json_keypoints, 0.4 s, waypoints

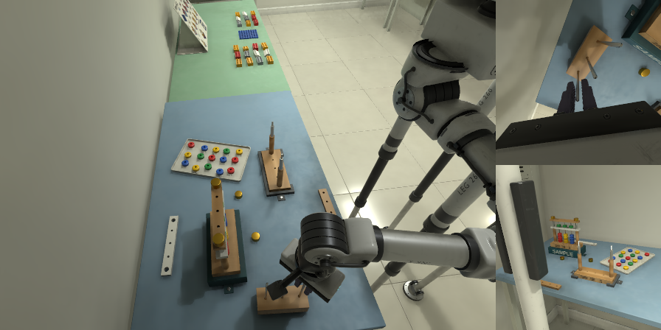R 585 316 917, 1 -1 -100, 66 -76 1, 14. Base. Camera 706 490 1521, -5 -66 -75, -99 12 -4
{"arm": {"points": [584.4, 316.6, 1037.0, 574.2, 328.5, 916.9, 596.3, 303.1, 917.2]}, "base": [0.0, 0.0, 0.000]}

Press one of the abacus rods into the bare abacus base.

{"arm": {"points": [584.4, 316.6, 1044.9, 578.6, 323.5, 924.8, 591.9, 308.1, 925.0]}}
